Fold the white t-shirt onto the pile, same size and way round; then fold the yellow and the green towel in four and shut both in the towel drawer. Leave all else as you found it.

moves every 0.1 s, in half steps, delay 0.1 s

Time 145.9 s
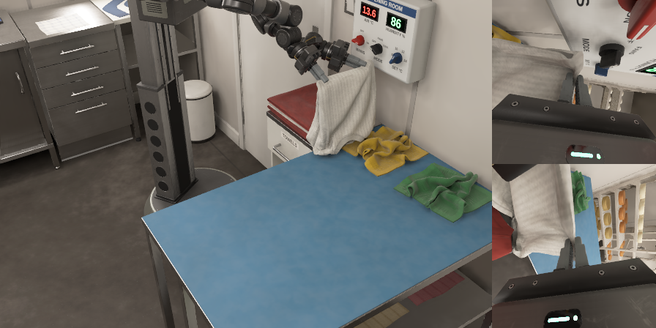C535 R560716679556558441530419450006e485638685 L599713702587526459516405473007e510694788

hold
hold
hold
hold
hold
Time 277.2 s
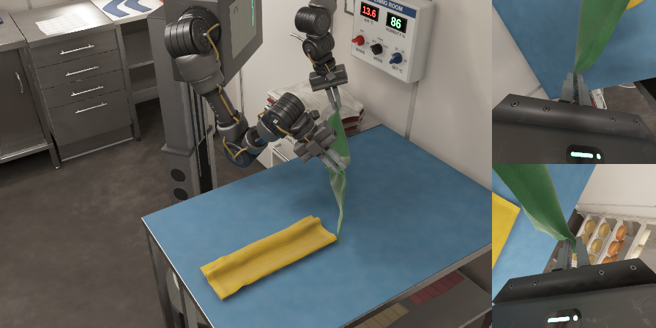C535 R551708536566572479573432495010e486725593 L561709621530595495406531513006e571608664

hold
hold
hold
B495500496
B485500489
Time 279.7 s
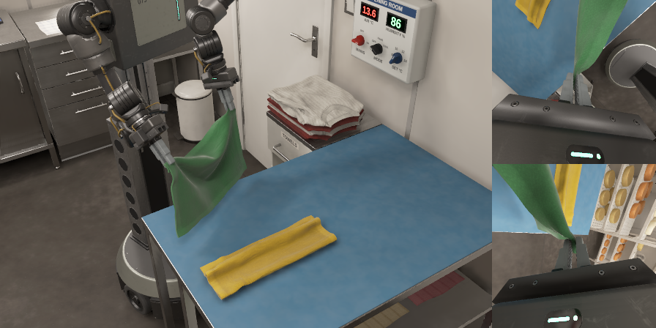C535 R435709550553572456566432468010e395725626 L475709625526595484417531547006e500608661

hold
hold
hold
hold
B500500500
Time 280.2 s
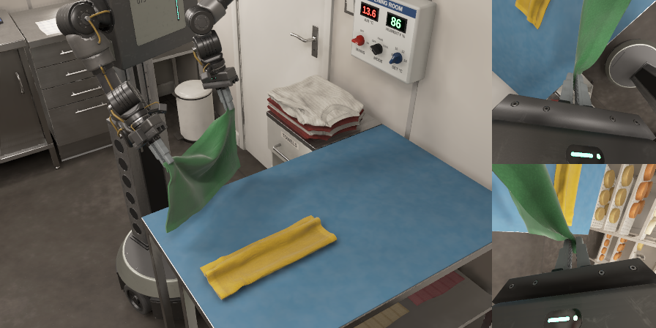C535 R435709550553572456566432468010e395725626 L475709625526595484417531547006e500608661

hold
R502500507 L508502506500502500500
R509504514503502500500 L520504510498504499500
R516506522504504498500 L530506513498504499500
R519506524504504498500 L535506516498504499500
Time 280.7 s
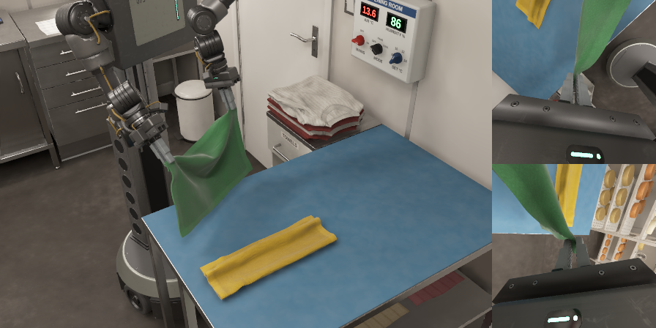C535 R436709552553573456565432466010e393725628 L478710627526595483418531548006e503609663

R520506527505504496500 L538506519500506497500
R520508530505504496500 L540506520500508497500
R520510533505504496500 L543508522500508497500
R522510534507504498500 L546510522497508498500
R525510536507506498500 L549510524497508498500
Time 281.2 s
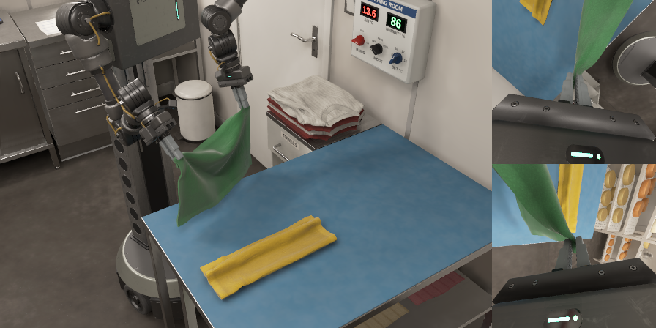C535 R441712560553573458562432460010e389727632 L489712632527594480422534553006e513610670

R527510538507506498500 L552510524498508496500e538502536
R526510539507506498500 L552510524498508496500
R524510538506504495500 L552510524498508496500
R525510536506504495500 L552510524500508497500
R528510539508506496500 L554510525500510497500
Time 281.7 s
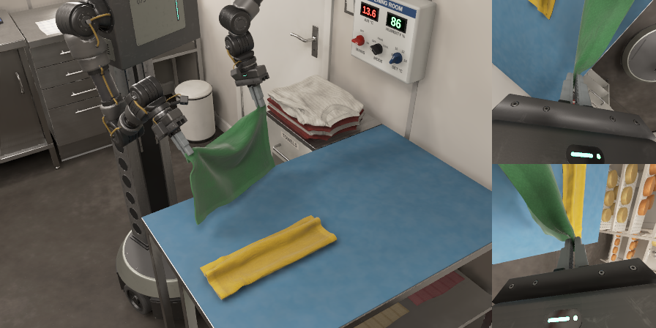C535 R448714570553574459558433453006e384729635 L503715638528593476427537558006e523612681

R528510539507506498500 L552510527497510498500
R526512539507506498500 L551510526497508498500
R524512538507506498490 L549510524498508496500e533508550
R522510534507506498500 L549510522498508496500
R522508531508504496500 L547508520500508497500
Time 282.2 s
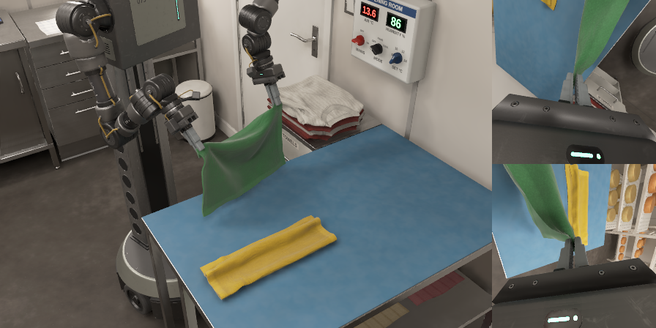C535 R455717580552576460553435446005e379729631 L517718645529592472434540563006e534615695

R522508531507504498500 L544508521498506499500
R522508531507504498500 L540508520497506498500
R520508527505504496500 L537508518497506498500e528530556
R516506525505504496500 L531506516500506497500e525530554
R513506520504504498500 L528504513500506497500
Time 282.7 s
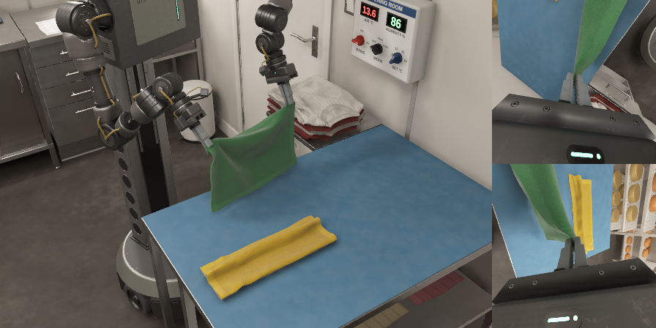C535 R461719587552576462549436441005e378729629 L527720650528591469438542566006e541621709

R506504512 L517502508
R502502504
hold
hold
hold
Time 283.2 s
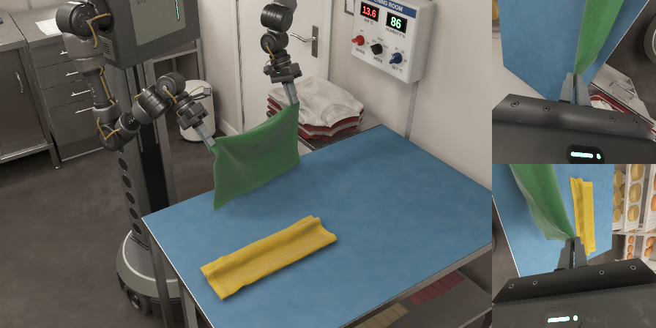C535 R461720589552576462549437440005e378729628 L529720651529590469439543567006e542622712

hold
hold
hold
hold
hold
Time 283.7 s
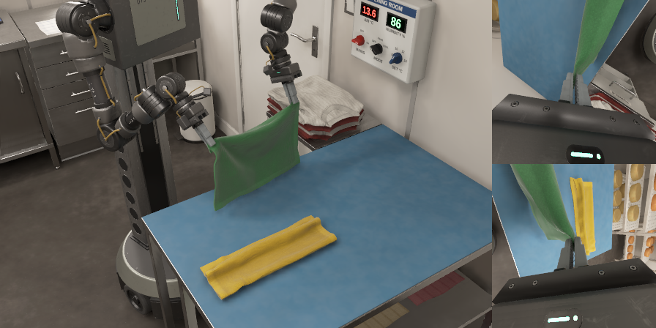C535 R461720589552576462549437440005e378729628 L529720651529590469439543567006e542622712

hold
hold
hold
hold
hold
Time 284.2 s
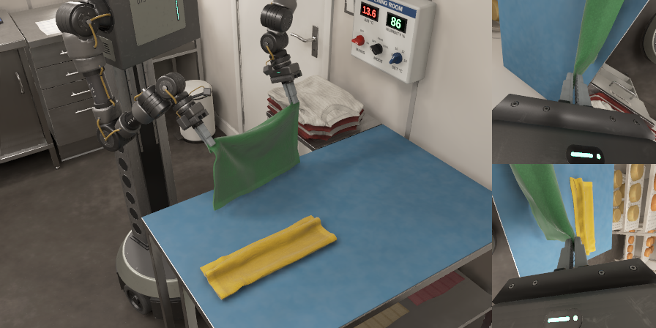C535 R461720589552576462549437440005e378729628 L529720651529590469439543567006e542622712

hold
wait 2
R504506495502502501500 L506502495
R508512489502502504500 L512506491
R512516484 L515510486
R512518484500502503500 L515510484
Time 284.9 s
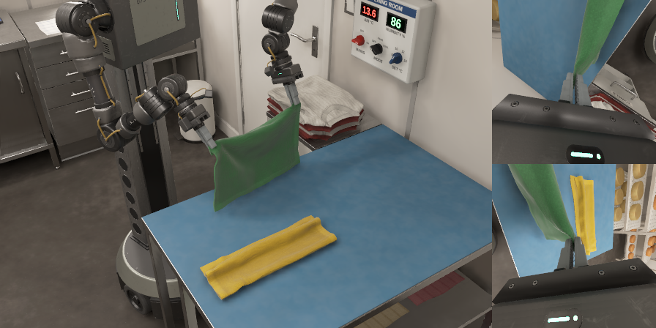C535 R463722587551578463550438439005e379729627 L531721649529590469439543567006e542624712

R512518484500502503500 L514512485
R513518482502502504500 L514514485
R516520482502500504500 L515516484
R516522482501500506500 L519518482
R517526480 L520522480498500499500
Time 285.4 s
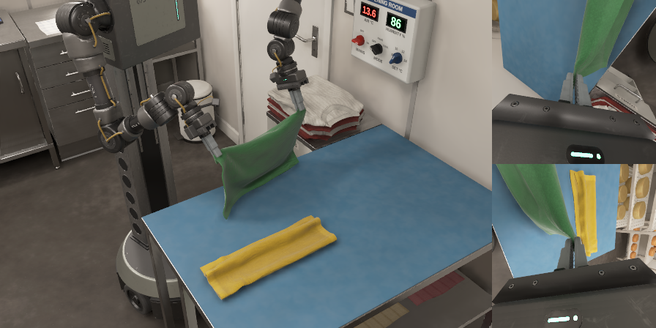C535 R467728582547580463552441438005e381728623 L535725644529591469439542567006e542627710

R520526477500502503500 L520526480
R520528477499502504500 L520528477497500498500
R520528477501502506500 L520530477e497522488
R520528477 L520530477e496520482
R520528480502500504500 L520530477498500499500e498524483
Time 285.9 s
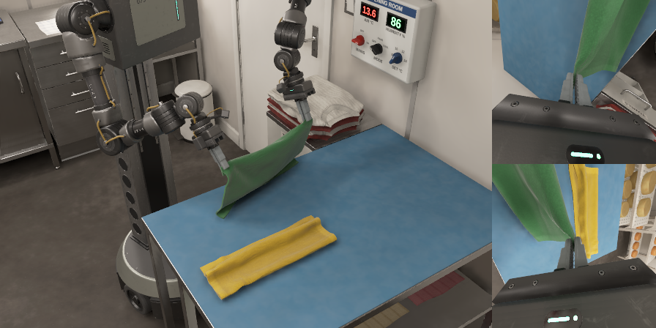C535 R472735576544581462553443437005e382725615 L541733638530590467440544567006e541633707

R520528480e509494492 L521528478497500498500e497524488
R521528478500500503500e511490476 L518528479
R518528479499502504500e510488473 L518528479
R517528478e512488477 L518528479498500499500
R520530480502500504500e514490485 L520528477
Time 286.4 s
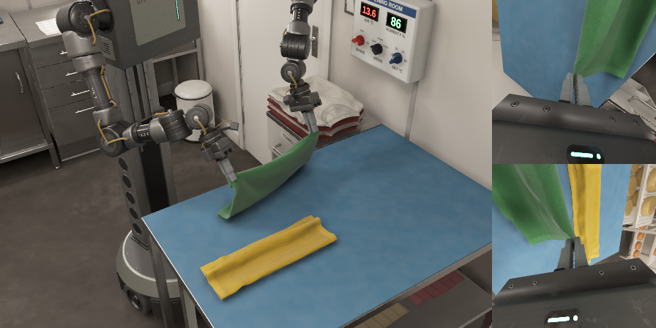C535 R478743570541583462554444437005e385723609 L546741633530589466440546566006e540640703

R520528480 L520528480
R520528480500500503500 L520530480498500499500
R518530479500500503500 L520530480
R518530479502500504500 L518528479497500498500e491534488
R520530477 L520528477e492542494
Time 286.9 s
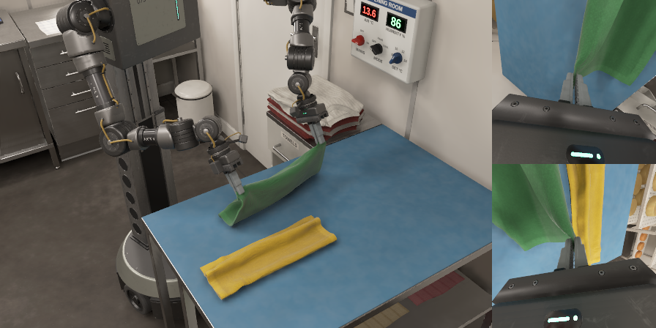C535 R483751565538584463556446437005e388720604 L551749627531588465441547565006e538647699

R518530479500502503500 L520530480
R520530480500502503500 L520532480
R518530479502500504500 L520530477500500497500
R518530479 L520530477
R518532479500500503500 L518532479498500499500
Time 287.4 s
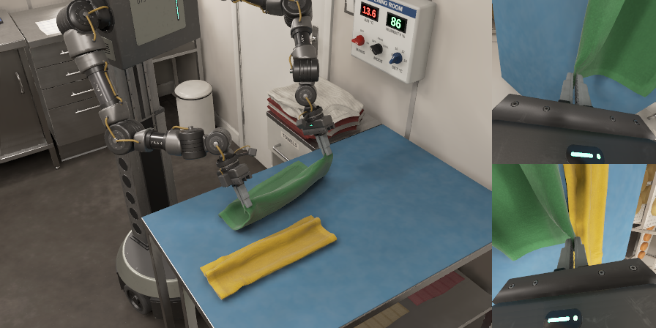C535 R488759559536586463557449436005e394716601 L557757621532588465441548565006e534656694

R518532479500500503500 L518532479497500498500
R520530480502500504500 L518532479
R519528482 L519530482
R511518488 L511518488
L504506495
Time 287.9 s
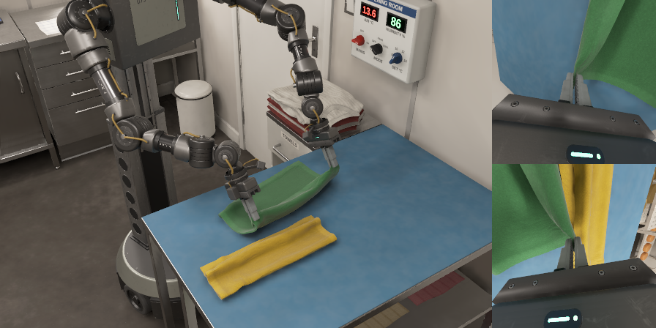C535 R493767554534587464558450435005e401712599 L561765616533587464442549565006e528664689

hold
hold
hold
R500500500500500503500
hold
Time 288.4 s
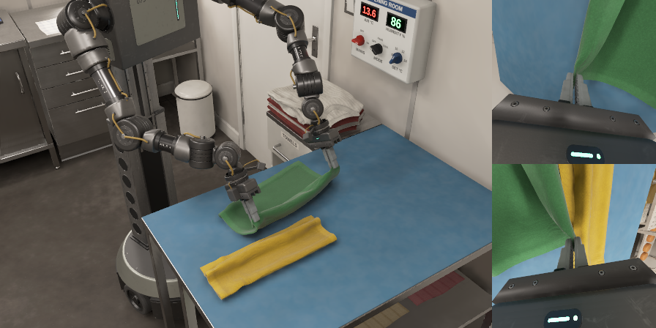C535 R493767554534587463558450436005e401712599 L561765616533587463442549564006e528665689

R498498503502500504500 L495500506502500501500
R490496510507500508500 L486500519505498506500
R486494515510500510500 L478500526510498510500
R484494518513498512500 L477502528512498511500
R484496518513498512500 L477502528512498511500
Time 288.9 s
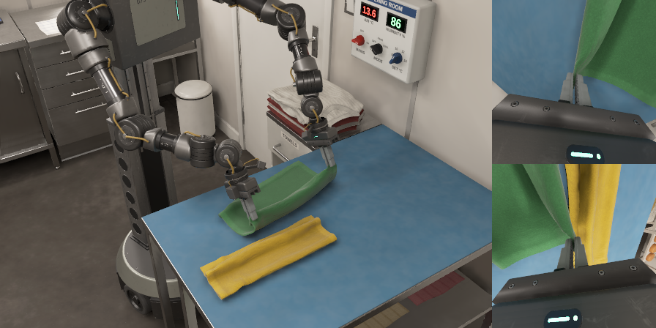C535 R491766556529590468561457433005e402712599 L558765620529590468439543566006e529663690

R482498517513498512500 L477502528512498511500
R481500518513498512500 L477502528514500511500
R482500521513498512500 L477502528514500511500
R479500522512500514500 L478502526512498511500e499488492
R479502522512500514500 L478502526513498512500e497490490
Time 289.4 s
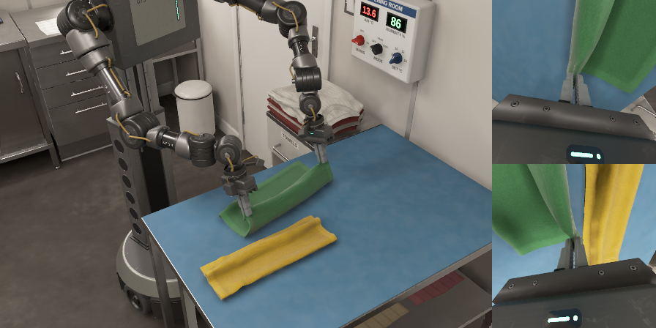C535 R485766561518596480566473430005e406712604 L551766628519596480434528569006e530661690

R479504522513500512500 L476504525515500514500
R476508525515500514500 L475508524515500514500
R476508525515500514500 L478508523513500512500
R476510525515500514500 L478510523513500512500
R478510526515500514500 L478510523515500514500
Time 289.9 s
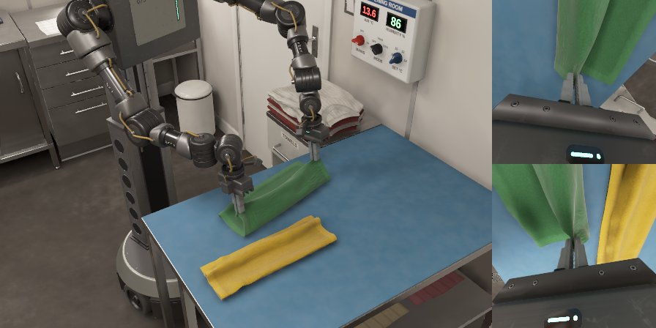C535 R479767568507600493568490428005e409712608 L545767634508599492431511572006e528661688

R478510523514500515500 L478510523515500514500
R479510522510500513500 L479510522513500512500
R480510520508500509500 L480510520508500509500
R479510522508500506500 L480510520505500506500
R479510522506500505500 L480512523506500505500
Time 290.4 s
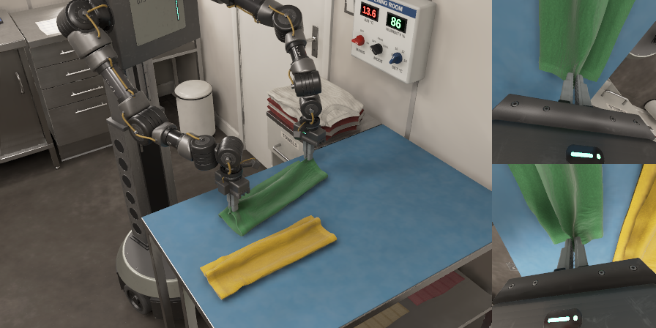C535 R474770573497600502569503427005e410713611 L540770639498600501431498572005e526663686

R482510521504500505500 L482514521506500505500
R483514520505500506500 L483514520506500505500
R486514515506500505500 L486512515504500505500
R490514510506500505500 L490512510504500505500
R494514505 L494514505
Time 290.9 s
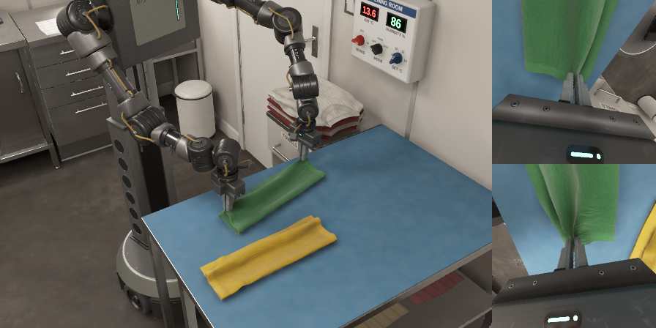C535 R470774578493600507568510428005e409714613 L536774644494600506431491572005e526666686

R497514500500500500500 L497516500
R501514496497500498500 L501516498500500497500
R504516495497500498500 L504514495496500495500
R505516496497500498500 L506514495
R505514496498500496500 L505516496497500498500
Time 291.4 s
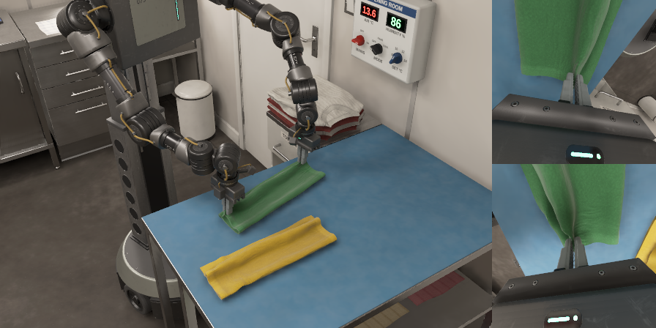C535 R470778577494600505568508427005e408714612 L536778643496600505431493572005e524669685

R504514495496500495500 L504516495495500496500
R502516497495500496500 L502514497494500495500
R502516497494500495500 L502514497495500494500
R502514497495500494500 L502516497495500494500
R502512497496500495500 L502512497
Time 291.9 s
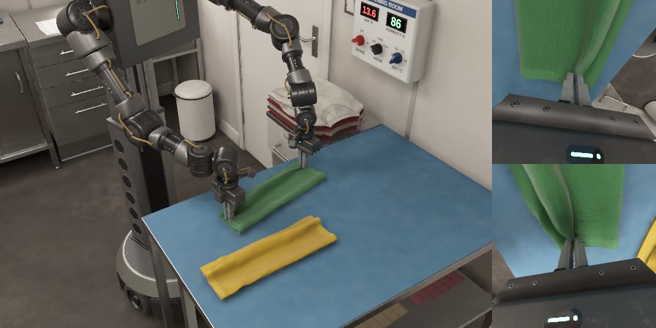C535 R471782576499600501569502427005e406715611 L537782642500600500431500572006e523672686

hold
hold
hold
R498502503500500500510 L499502502500500500505
R495500506500500500517 L496498505500500500516
R492498507 L495496506
